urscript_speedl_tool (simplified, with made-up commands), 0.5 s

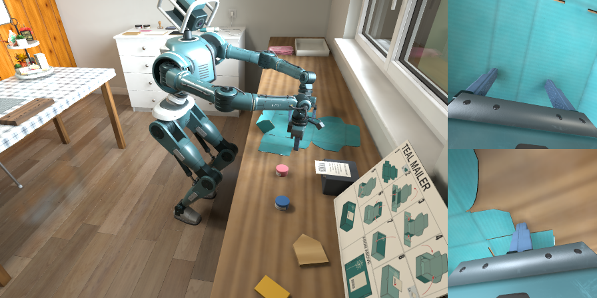R 291 682 1013, 0 100 1, -36 1 -93, 0. L 363 677 1250, -11 95 -29, -93 0 36, 100. Base. Camera 694, -2 56 83, 100 4 0

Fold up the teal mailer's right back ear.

right: speedl(in_tool([0.018, -0.015, -0.004, 0.00, 0.00, -0.02]), a=5)
right: rq_move(255)
left: speedl(in_tool([0.000, 0.000, 0.000, 0.00, 0.00, 0.00]), a=5)
left: rq_move(23)
set_base([0.000, 0.000, 0.000])
